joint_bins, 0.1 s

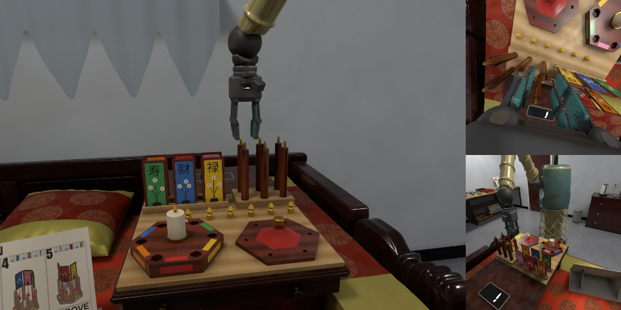R joints 135 9 4 91 -13 -45 30, 821 -268 457, 0 0 -100, 40 91 0, 38. Torso joints 667. Base. Camera 166 191 599, 82 -52 -25, -54 -84 -1

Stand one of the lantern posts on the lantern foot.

128 128 128 128 128 128 128 87 128 128 128 128
